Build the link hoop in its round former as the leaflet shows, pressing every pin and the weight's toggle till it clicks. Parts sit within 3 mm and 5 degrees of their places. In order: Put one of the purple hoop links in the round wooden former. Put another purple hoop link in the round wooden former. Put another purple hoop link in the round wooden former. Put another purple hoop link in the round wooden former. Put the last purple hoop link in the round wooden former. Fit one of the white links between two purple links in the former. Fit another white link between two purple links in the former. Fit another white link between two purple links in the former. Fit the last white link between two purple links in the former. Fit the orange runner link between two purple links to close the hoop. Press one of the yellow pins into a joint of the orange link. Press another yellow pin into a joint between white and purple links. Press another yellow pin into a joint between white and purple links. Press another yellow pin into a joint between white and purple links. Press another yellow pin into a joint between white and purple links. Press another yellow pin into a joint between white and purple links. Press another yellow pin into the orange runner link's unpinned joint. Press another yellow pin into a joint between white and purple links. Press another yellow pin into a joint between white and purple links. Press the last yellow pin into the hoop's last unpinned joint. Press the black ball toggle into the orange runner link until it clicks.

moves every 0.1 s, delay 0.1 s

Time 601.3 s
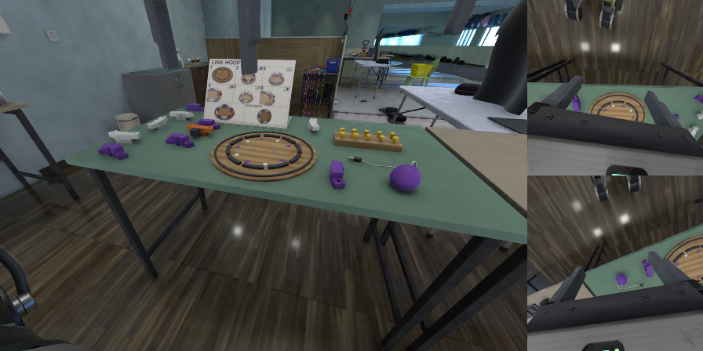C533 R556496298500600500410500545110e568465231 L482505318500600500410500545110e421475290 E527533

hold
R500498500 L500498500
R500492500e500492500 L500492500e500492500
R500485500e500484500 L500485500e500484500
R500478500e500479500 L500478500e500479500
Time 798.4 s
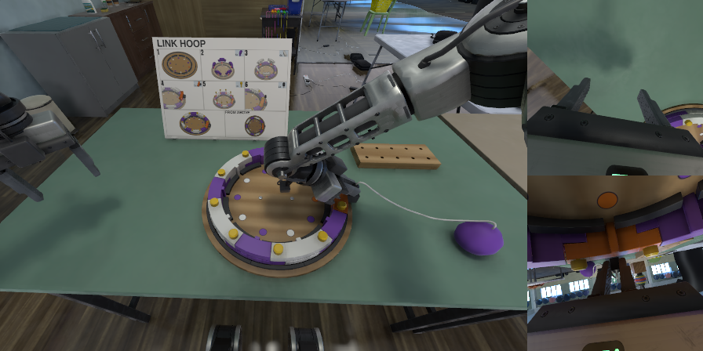C547 R553588324583555512486499599015e560511304 L404572312501600500574500568083e372521248 E502547

R500501500498500503516
R500500500
hold
hold
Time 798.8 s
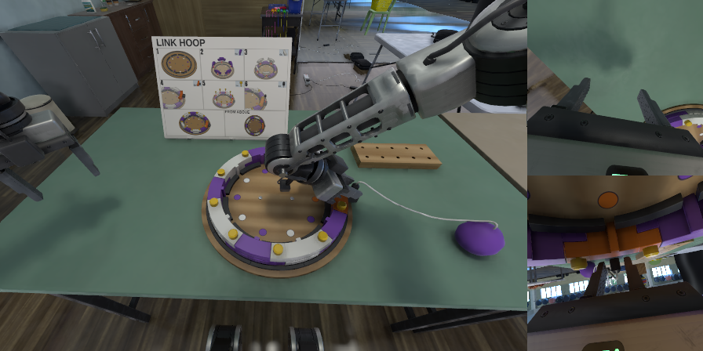C547 R553588324582557511486501599031e561511303 L404572312500600500574500568083e372521248 E502547

R499498500
R495490499
R491481498500500501500
R492473497500500503503
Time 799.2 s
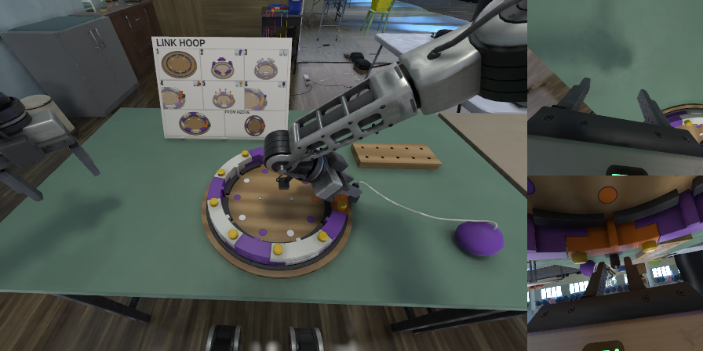C547 R551585324581557511486501599031e561510303 L404572312500600500574500568083e372521248 E502547

R499470494499500507509
R521477490498500515500e544468480
R542487486497500523506e573470466
R552492484496501526500e587479452
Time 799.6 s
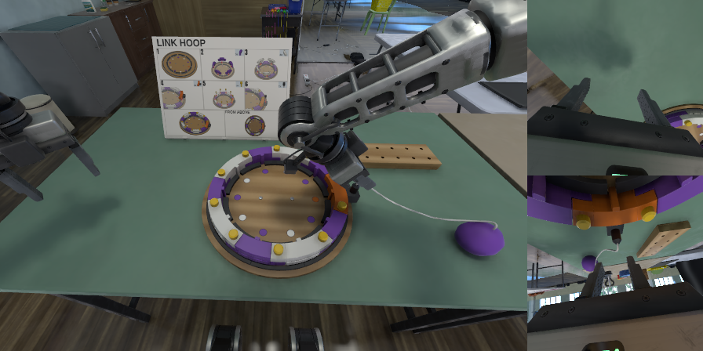C547 R556575320571570510485500599046e571499298 L404572312501600500574500568083e372521248 E502547

R551492484496501526500e588495441
R549491485496500526507e580506432
R548491485496500525500e570519428
R547491485496500525505
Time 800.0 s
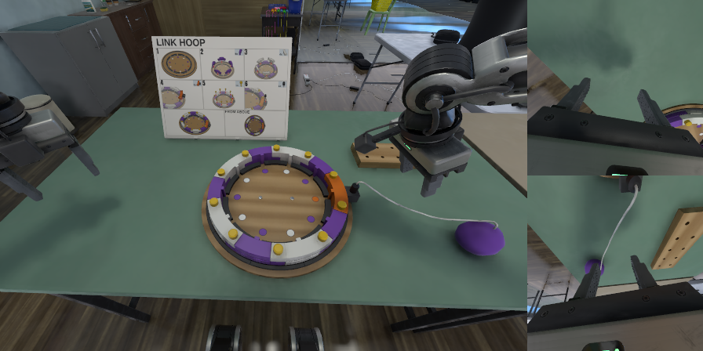C547 R577571314539592506485500599053e607495274 L404572312501600500574500568083e372521248 E502547

R544492485496500524500e546550435
R540492486497500521500e531553447
R532494489497501516500e516540466
R522497493498501510500e507524481
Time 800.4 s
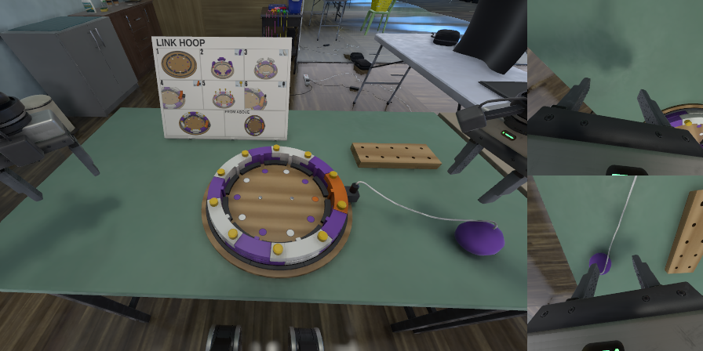C547 R595567308506600501485499599058e627514247 L404572312501600500574500568083e371521248 E502547

R511499497499500504500
R503500499499500501503
hold
hold
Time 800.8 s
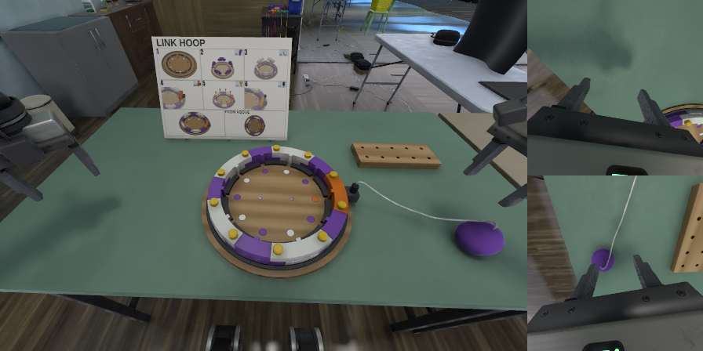C547 R599567307499600499485500599061e629520242 L404572312501600500574500568083e372521248 E502547

hold
hold
hold
hold
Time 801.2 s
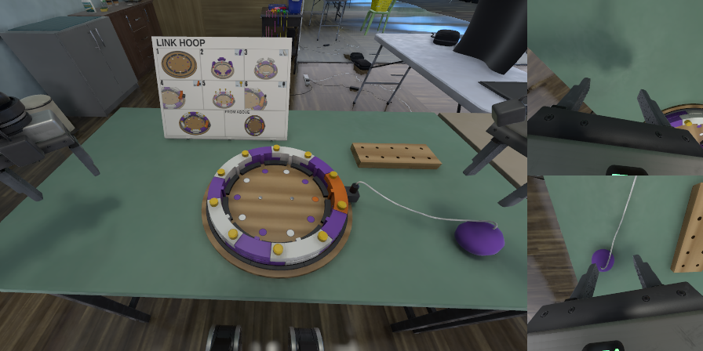C547 R599567307500600499485501599061e629520242 L404572312500600500574500568083e372521248 E502547

hold
hold
hold
hold
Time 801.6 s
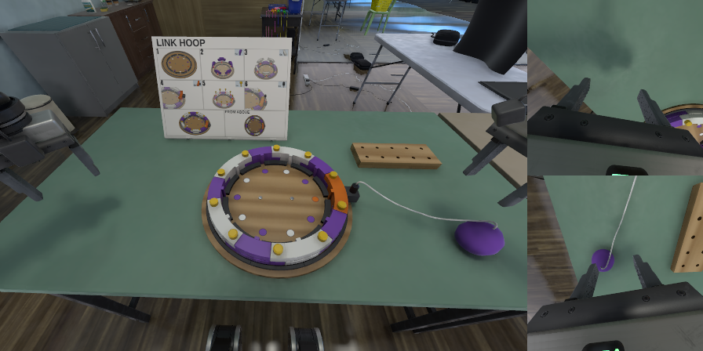C547 R599567307500600499485501599061e629520242 L404572312500600500574500568083e372521248 E502547

done
